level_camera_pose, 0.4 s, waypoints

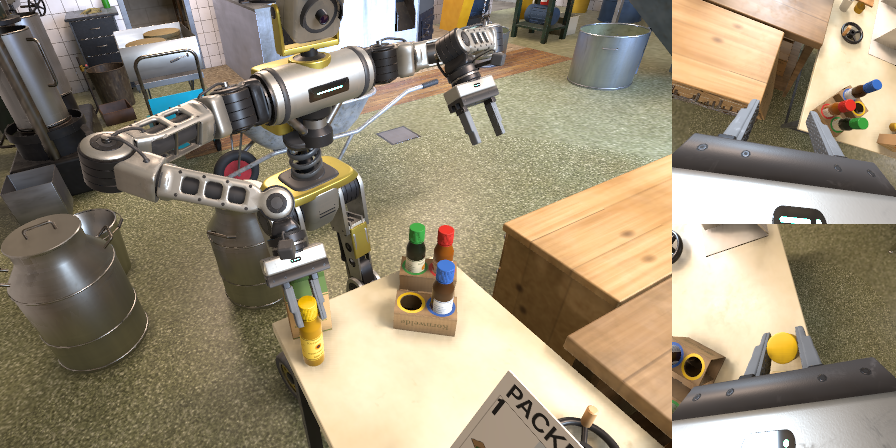R -84 563 496, 22 82 -53, -92 0 -39, 32. L 311 405 860, 33 79 -52, -84 -1 -54, 66. Base. Camera 696, -4 59 81, 100 7 0
R479641374522582447408500461032 L578601465533579448416499446066 B500500500

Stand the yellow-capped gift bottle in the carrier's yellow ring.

R479641374522582447408500461000 L578601466534579449416500446066
